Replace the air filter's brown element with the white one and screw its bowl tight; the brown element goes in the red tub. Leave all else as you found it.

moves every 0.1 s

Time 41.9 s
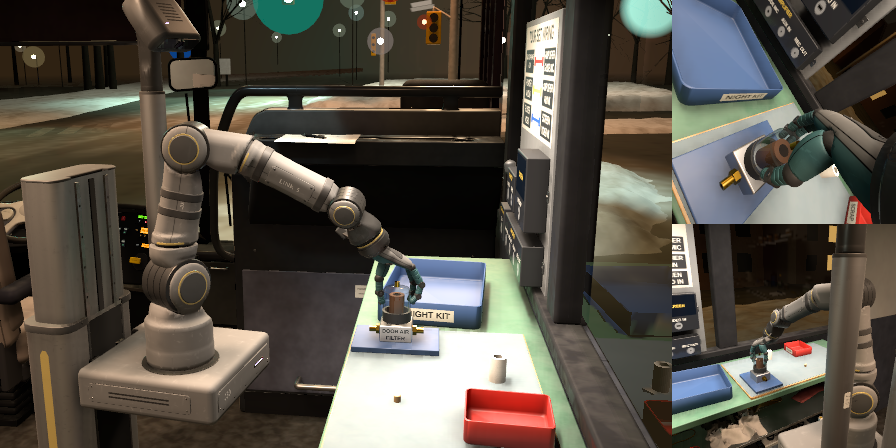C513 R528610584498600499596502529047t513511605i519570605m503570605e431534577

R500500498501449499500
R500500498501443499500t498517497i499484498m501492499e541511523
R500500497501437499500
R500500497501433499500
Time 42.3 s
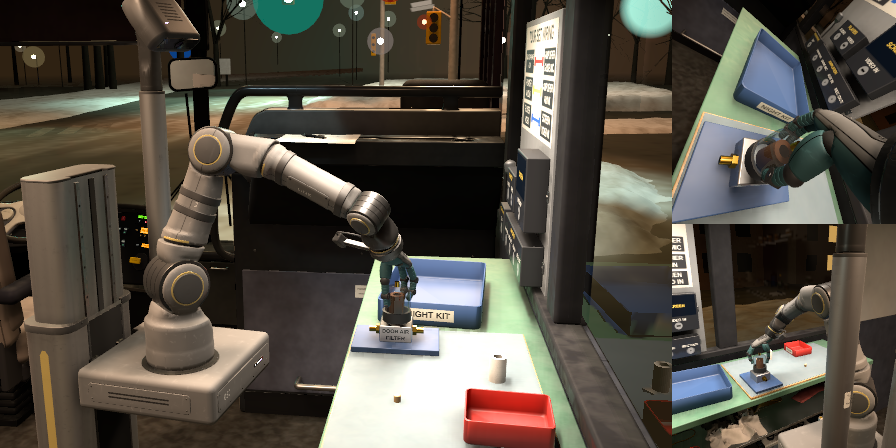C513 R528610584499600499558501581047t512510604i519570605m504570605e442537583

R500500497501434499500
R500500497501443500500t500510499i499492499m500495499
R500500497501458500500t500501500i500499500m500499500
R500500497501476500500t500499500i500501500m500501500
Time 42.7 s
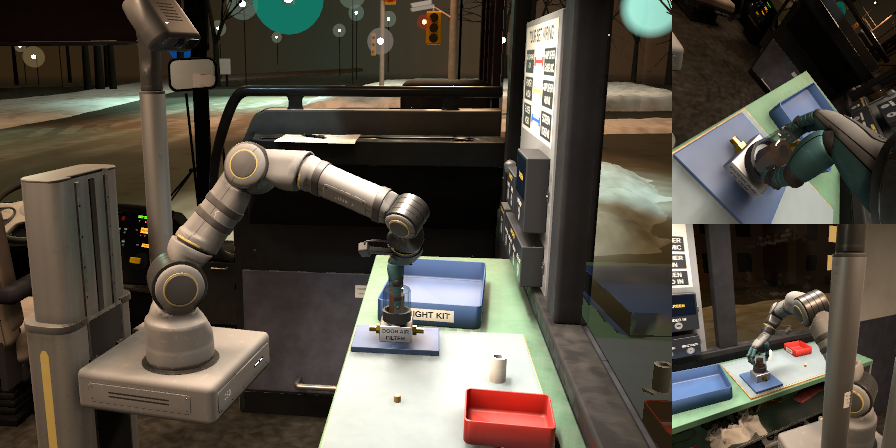C513 R528609584500600500500500600049t512509604i519571605m504571605e458545584

R500500498500495500500t500499500i500502500m500502500
R500500498500514500500t500498500i500502500m500502500e491495504
R500500499500534500500t500497500i500502500m500502500
R500499499500550500500t500495500i500504500m500504500
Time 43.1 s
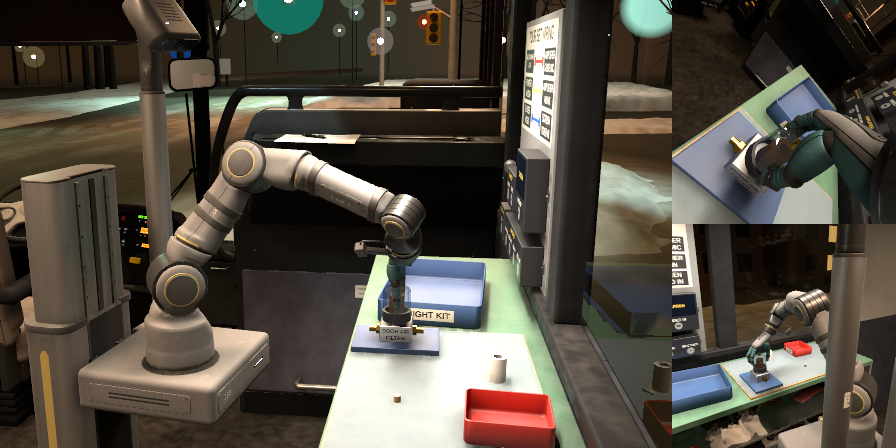C513 R528610584500600500519500598055t512507604i519574605m504574605e457544585

R500499500500562500500i499503500m500503500
R499499500500565500500t501497500i499501500m500501500
R499500500500563500500t501499500m500499500
R499500499500559500500i500499500
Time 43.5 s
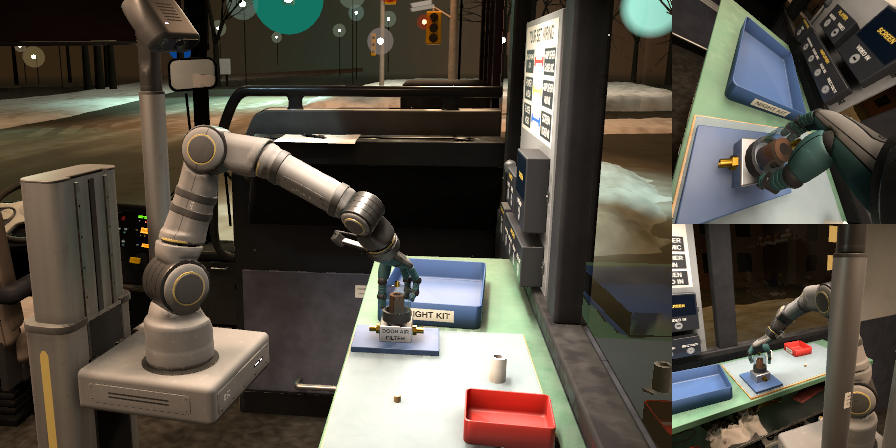C513 R527610584499600500580501560060t513504605i518576605m504576605e439536582

R501499499500552499500
R502499500499546499500
R502498500499541499500
R502498501500540499500
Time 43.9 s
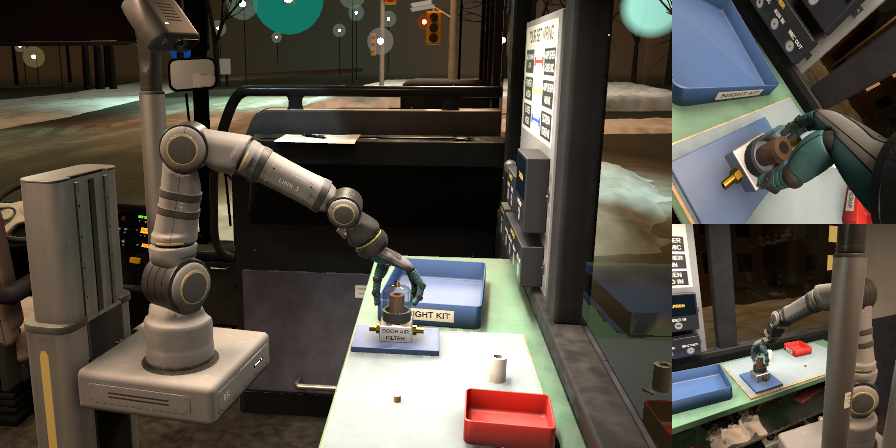C513 R527610584498600500599502510059t513504604i518575605m504575605e430534576

R502498501500542499500
R502499500500545499500
R502499499499549499500
R502499498499556499500
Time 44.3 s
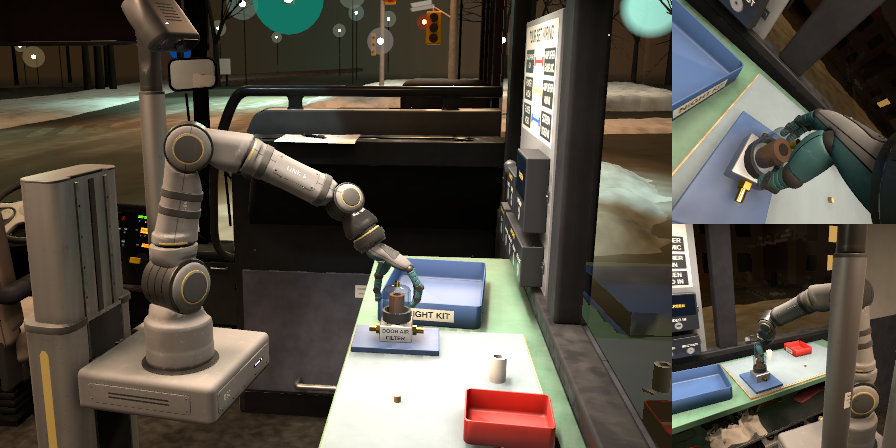C513 R528610584499600501591501459059t513504604i518575605m504575605e430534578

R502499498499564499500e526510545
R502499498499569499500
R501499499499571499500
R500500499499568500500
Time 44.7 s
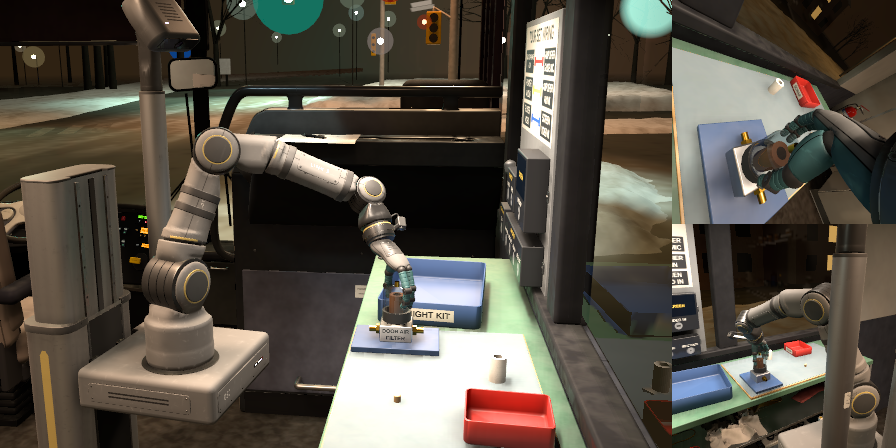C513 R528609583500600500535500406059t513504604i518575605m504575605e440538594

R500501499500561500500t500503500i500496500m500497500
R500501500500546501500t500509500i500490500m500491500
R500501500500530501500t500502500i500499500m499500500
R500500499500516501500t501505500i500498500m500501500
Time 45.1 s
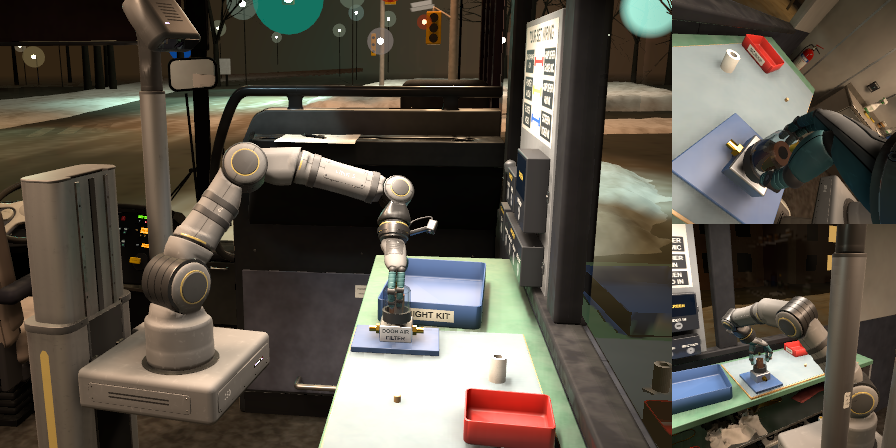C513 R528610584500600500483500401052t511506604i518571605m503571605e452548604

Rt502512500i500495500m500500499
Rt502519498i499490499m500496499
R500500498
Rt503521497i499487499m500493500
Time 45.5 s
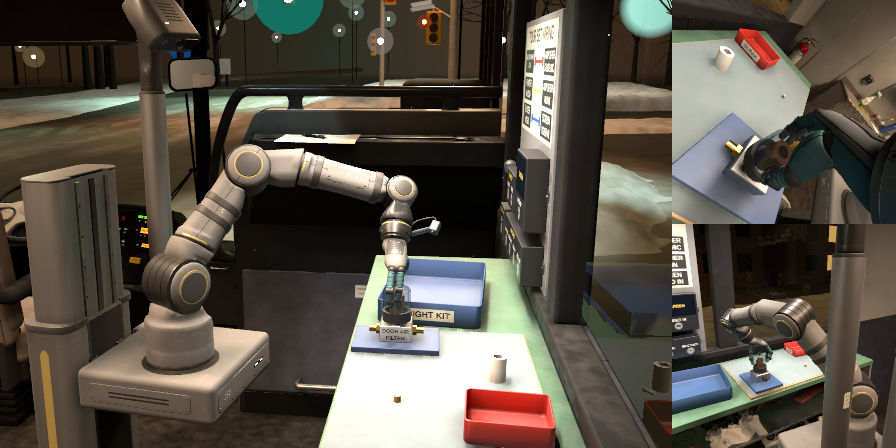C513 R528610584500600500480500402048t511508604i518569605m503570604e454549605

hold
R500500498500496500500
R500500498500490500500
R500500498501477500500i500488498m500496499
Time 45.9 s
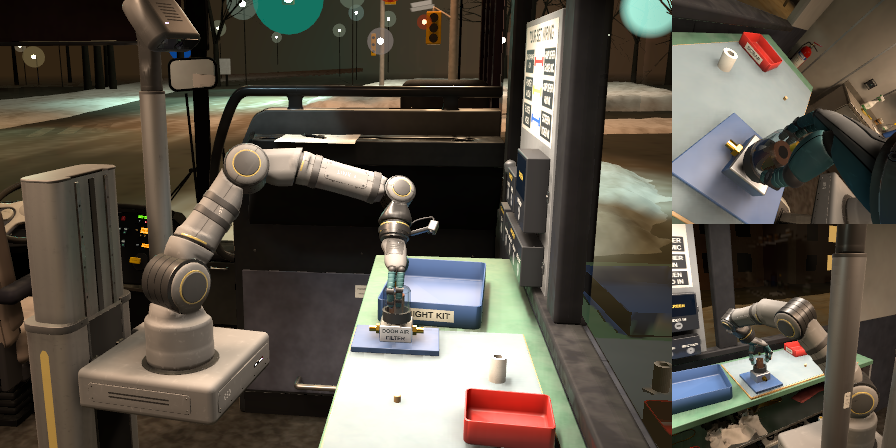C513 R528609584500600499486499401047t512508605i517568606m503568605e453548604

R500500498501461500500
R500500498501446500500
R500499498500436500500
R500500499500430500500t500521497
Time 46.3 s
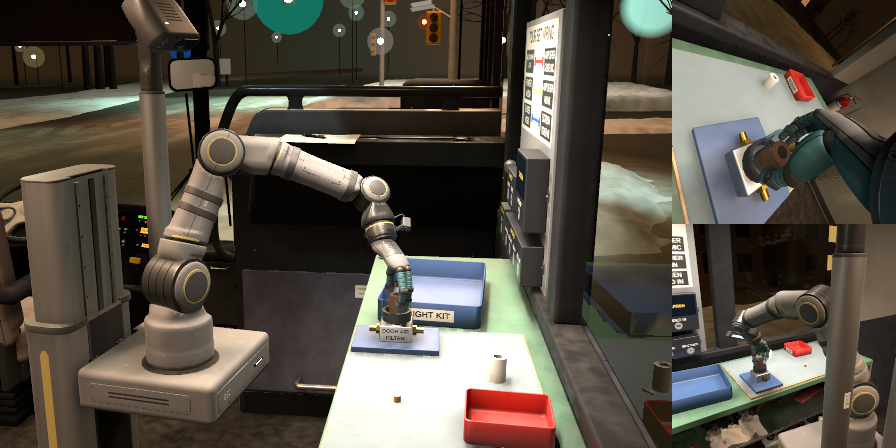C513 R528609584500600500536500407047t513508605i518568605m503568605e442540596

R500500499500428500500
R499500499501432500500
R499500499501440500500
R499500499501447500500
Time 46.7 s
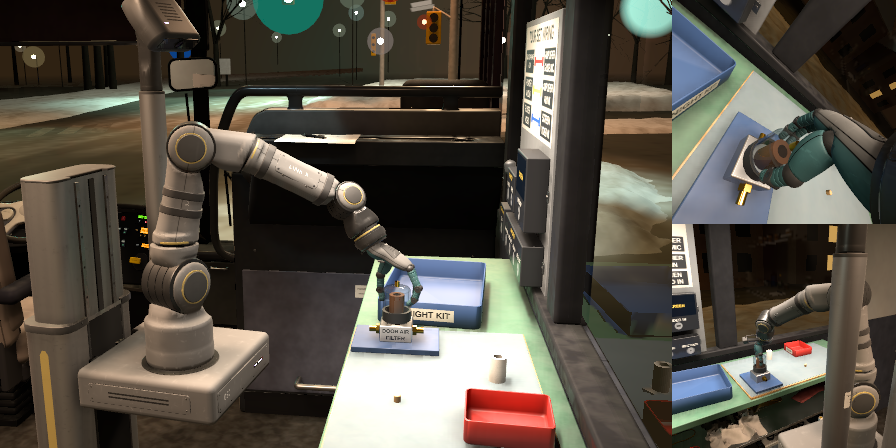C513 R528610584499600500594501466047t513509605i518569605m503569605e431534580

R499500499500453499500
R499500498500456499500t498520497
R499500498500459499500
R499500498500459500500
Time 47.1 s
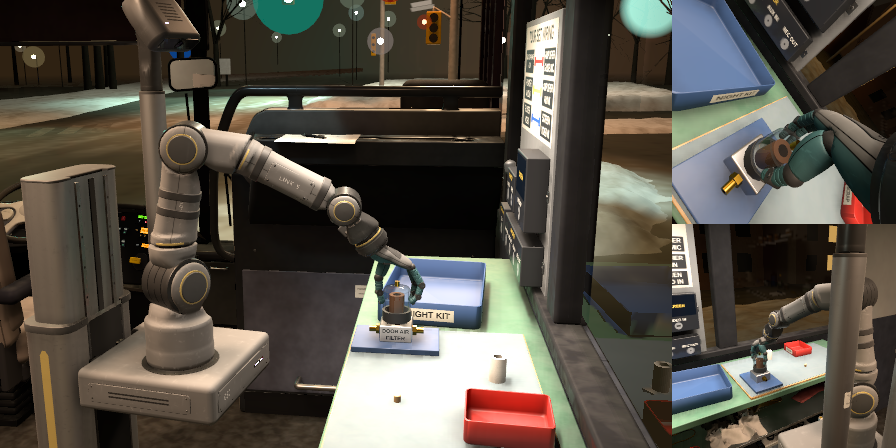C513 R528609584499600500599501510047t512510604i518570605m503570605e430534576

R499500498500455500500
R500500498501450500500t499518497i499485498m501493499e529507523
R500499498501444499500
R500499498501437499500
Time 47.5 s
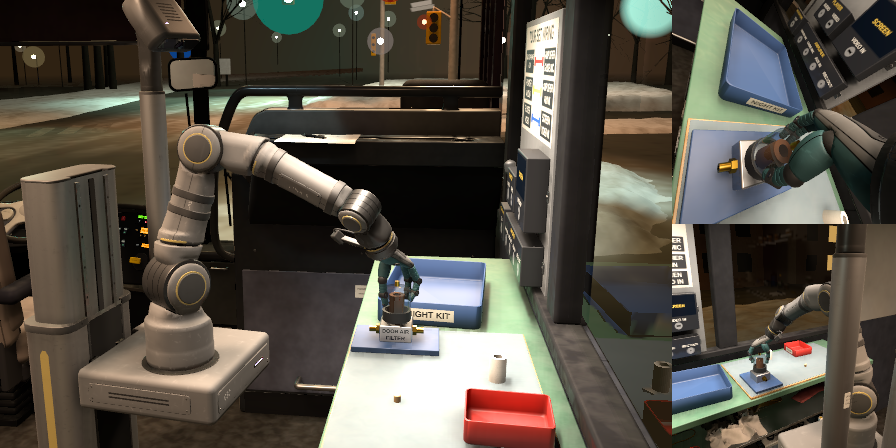C513 R528609584499600499580502561047t511511604i518571605m504571605e437535582

R500500498501433499500
R500500498501434500500
R500500498502442500500t500511499i500491500m500495500e552529503
R500500498501456500500t500502500i500499500m500499500
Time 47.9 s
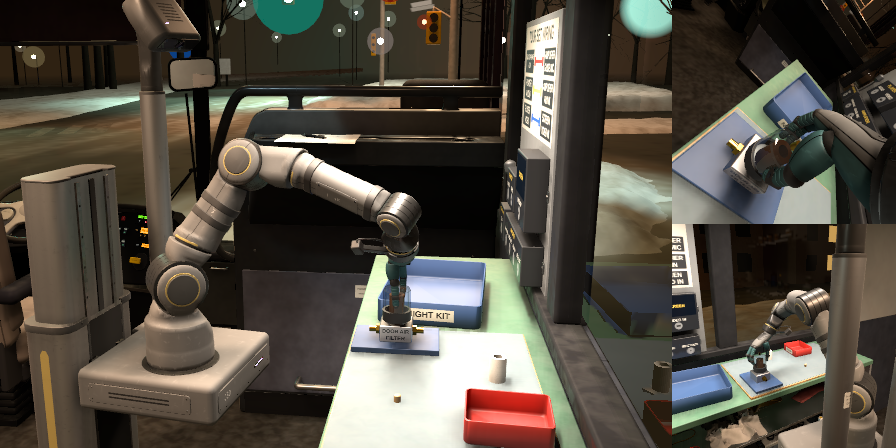C513 R528609584500600499517501598048t511510604i518570605m504570605e456543586

R500500498501474500500t500499500i500501500m500501500
R500500498500493500500t500499500i500502500m500502500
R499500499500512500500t500498500i500502500m500502500
R500500499500532500500t500498500i500502500m500503500
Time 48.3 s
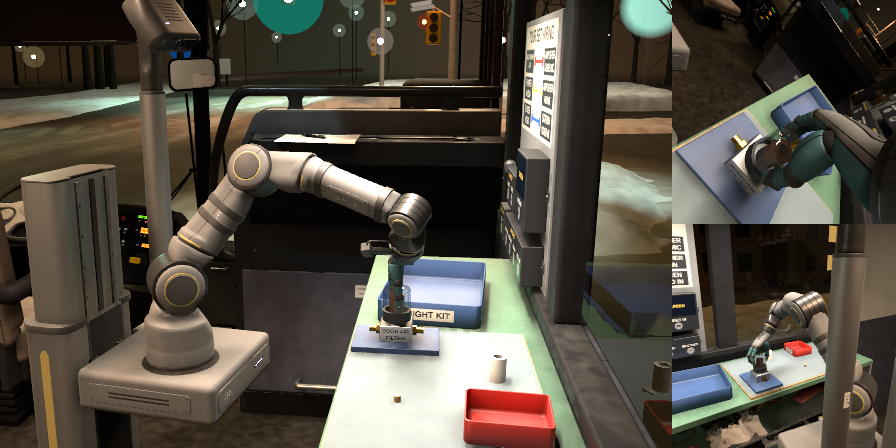C513 R528609584500600500504500600053t511508604i518574605m503573605e460546586

R500499500500549500500t500495500i500504500m500505500
R500499500500561500500t501496500i500502500m500503500
R499499500500566500500m500501500
R499500499500564500500i500499500m500499500
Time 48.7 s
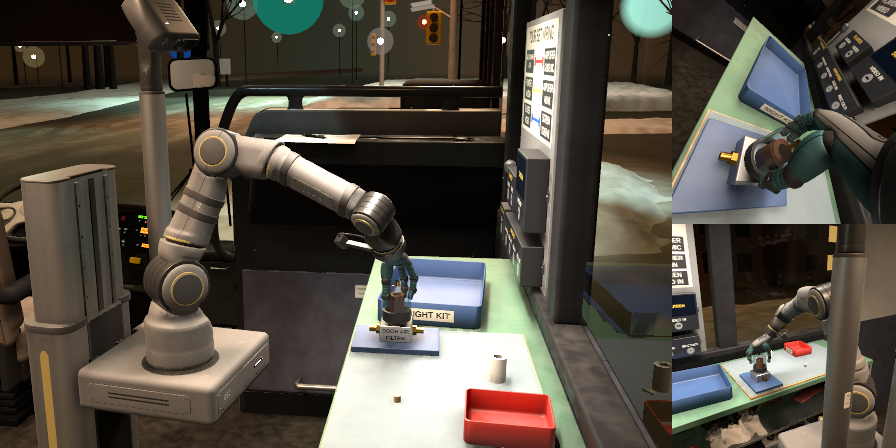C513 R528609584500600499559501580059t512504605i518576605m503577605e445538584

R499500499500559500500t501499500
R500500499500552499500
R501499500500546499500
R502498500500541499500
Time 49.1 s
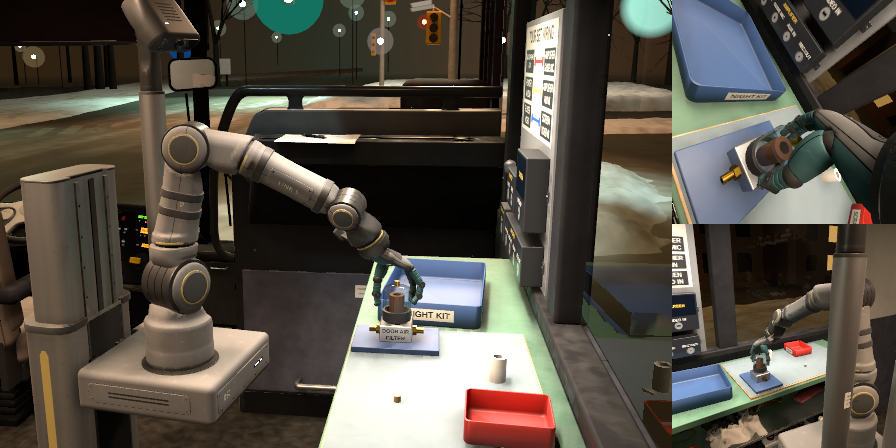C513 R527610584499600500596502528059t512504605i518576605m503576605e431534577

R502498501500539499500
R503498500500542499500
R502499499499545499500
R503499498499549499500
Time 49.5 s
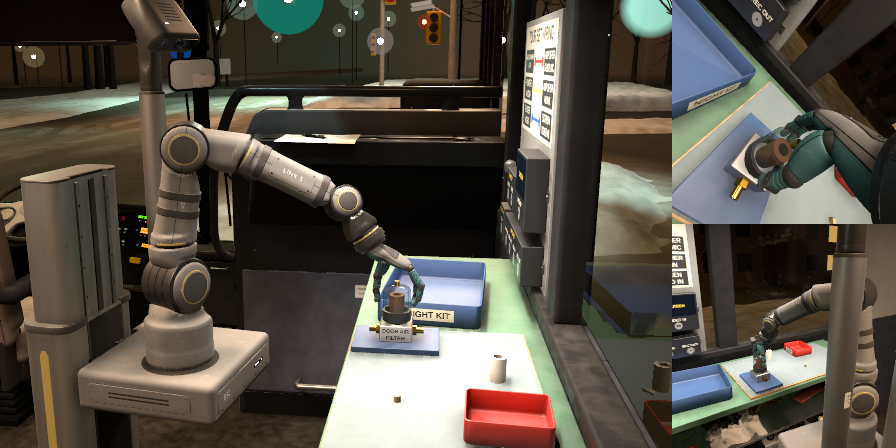C513 R527610584499600500597501474059t513504605i518575605m503576605e429534577

R502499498499556499500e517504533
R502499498499564499500
R501499499499569499500
R501499499499571499500
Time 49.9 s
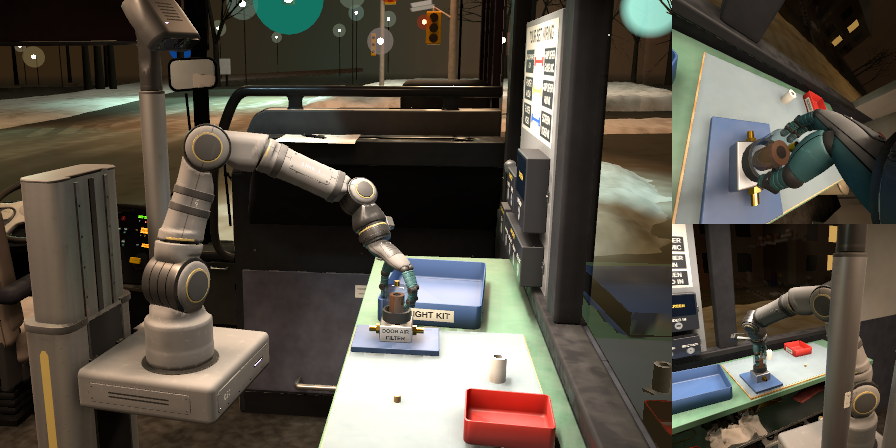C513 R528609584500600500555500416059t513504605i518575605m503576605e436536590

R500500499499568500500
R500501500500562500500t500503500i500496500m500497500
R500501500500547500500t500508500i500490500m500492500
R500501500500531500500t500504500i500496500m500495500
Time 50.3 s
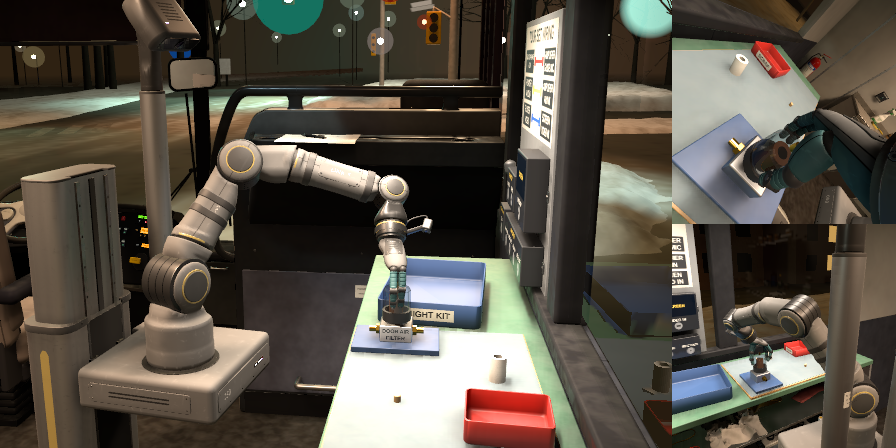C513 R528609584501600500490500400051t512506605i518569605m503571605e450546604

R500500499500511501500t501505500i500498500m500501500
R500500498500494501500t502511500i499495500m500500499
R500499498501473500500t502518498i499490499m500497499
R499499498501456500500
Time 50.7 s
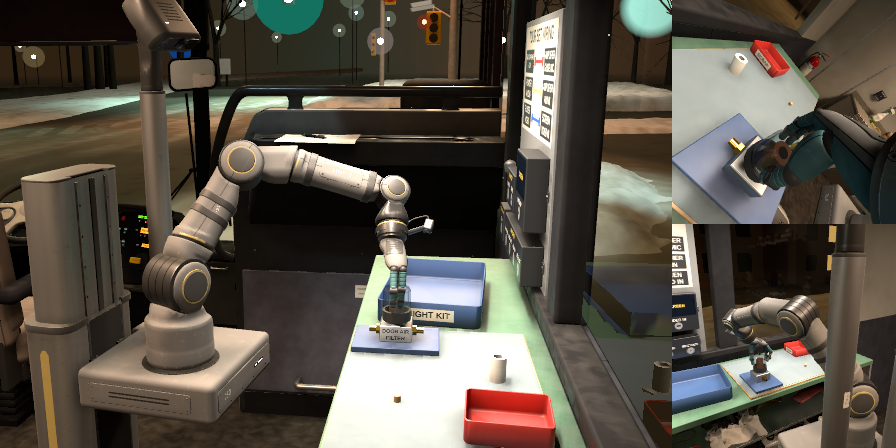C513 R528609584500600500500500400048t513508605i517569605m503570604e450547604

R499499498500441500500t500521497i500487499m500494500
R499499498500433500500m500494500
R499500498500429500500m500495500
R499500499500429500500i500488498
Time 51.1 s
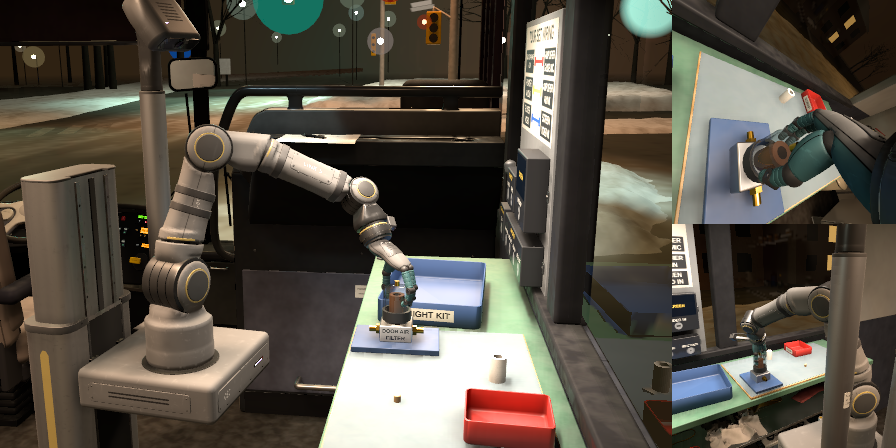C513 R528609584500600500569500427047t514508605i518568606m503568605e437536591

R499500499500435500500
R498500499500442500500
R498500499500449500500
R498500498500454500500t497520497i499486498
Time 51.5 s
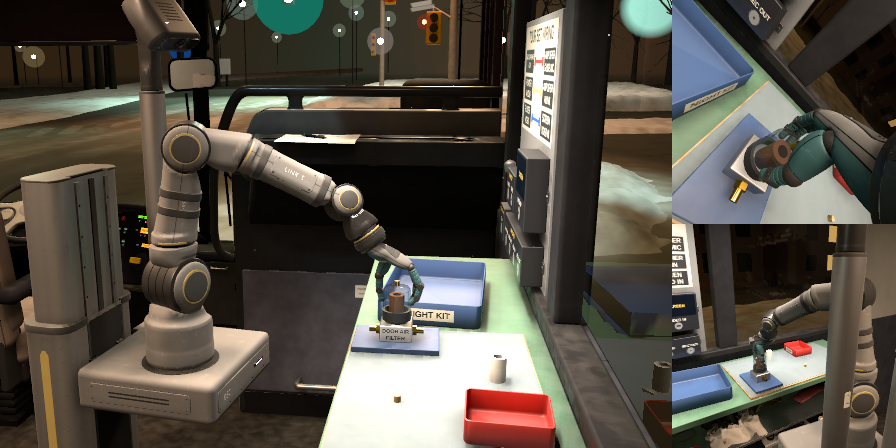C513 R528609584499600500598501479047t514509605i518569605m503569605e430534577

R499500497501458500500
R499500497501460500500
R499500497501459500500e512503514
R499500497500454500500
